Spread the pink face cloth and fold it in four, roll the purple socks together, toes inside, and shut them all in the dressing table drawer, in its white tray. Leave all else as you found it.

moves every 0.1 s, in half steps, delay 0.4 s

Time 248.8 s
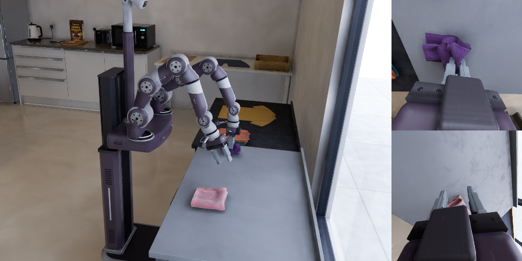C522 R542694639547588490577454456050e482583650 L559715729499600497466497406013e521601736

R504500498493492496500 L510522535475490505500
L505518525482492503522
L500508513490496502500
R496498499500500500500 L497498500496498502517
L497488497503500500500
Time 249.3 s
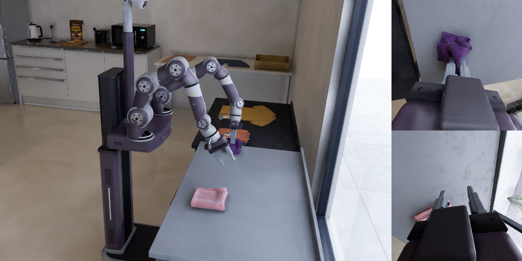C522 R546695638556582489581443483050e481587650 L562716741493595469479469407012e525604754

L499478502510500498536
L497466503519500495500
L494452500529500493525
L490446494535500493500
L486448486538500493500
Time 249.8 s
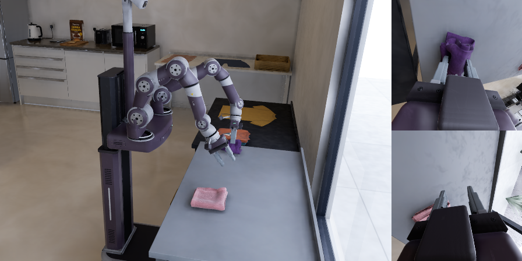C522 R546695638556582489580443484050e481587650 L563716743493593465482464409054e526607759

L487458481531500495500
L489470485521500497500
L491484492511500499500
L497494497506500500500
hold
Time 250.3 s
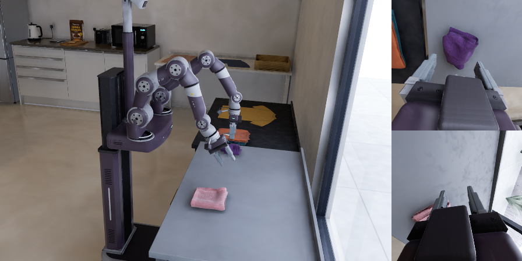C522 R545695638556582489580443484050e481587650 L561704742499600492481492402094e518594749

hold
L497498500
hold
hold
R498498499 L497498500
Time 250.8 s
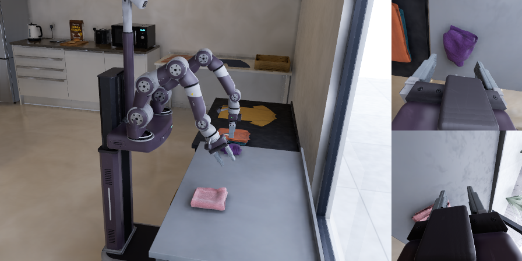C522 R546695638556582489580443484050e482587650 L560701740500600500481500402094e515591745

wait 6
B497500500
B491500500
B482499500
B473498500
R492496501 B464498500
B457498500
L496498499 B451497500
